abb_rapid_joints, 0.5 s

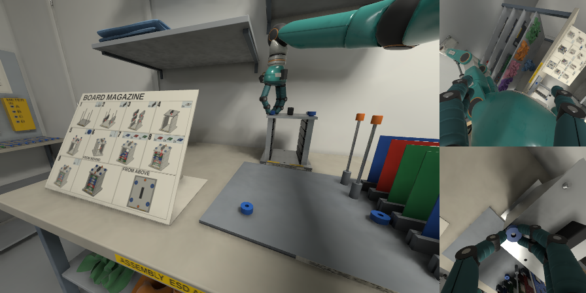R joints 64 91 -41 65 91 -102 101, 429 -615 210, 1 -2 -100, -33 -94 2, 16, tips 0 -17 145, 12 16 146, -12 14 146. L joints -53 30 52 131 -61 87 -59, 95 363 85, 40 -71 -58, 61 -27 75, 126, tips 0 75 145, 12 -74 147, -12 -74 147. Torso joints 480. Base. Head -46 16. Camera 173 -67 231, 67 -69 -28, -72 -70 0
T_ROB_R: MoveAbsJ [63.7,91.2,-41.2,64.9,91.3,-101.6,100.6], vmax, fine, tool0;
T_ROB_R: g_MoveTo 15.6;
T_ROB_R: Set_thumb [0.0,-17.5,144.7];
T_ROB_R: Set_index [11.5,16.0,145.9];
T_ROB_R: Set_middle [-11.5,14.5,146.2];
T_ROB_L: MoveAbsJ [-53.0,30.4,51.9,131.4,-60.9,86.8,-58.9], vmax, fine, tool0;
T_ROB_L: g_MoveTo 126.1;
T_ROB_L: Set_thumb [0.0,75.1,145.4];
T_ROB_L: Set_index [11.5,-74.0,146.5];
T_ROB_L: Set_middle [-11.5,-74.1,146.5];
Set_torso [479.6];
Set_base [0.0,0.0,0.0];
Set_head [-45.9,16.1];

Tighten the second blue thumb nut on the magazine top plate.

T_ROB_R: MoveAbsJ [63.5,91.3,-41.0,65.0,91.2,-101.7,108.5], vmax, fine, tool0;
T_ROB_R: g_MoveTo 0.5;
T_ROB_R: Set_thumb [0.0,9.6,131.0];
T_ROB_R: Set_index [11.5,-5.4,136.2];
T_ROB_R: Set_middle [-11.5,-7.3,136.3];
T_ROB_L: MoveAbsJ [-53.0,30.3,51.9,131.4,-60.9,86.9,-58.9], vmax, fine, tool0;
Set_base [-0.1,0.0,0.0];
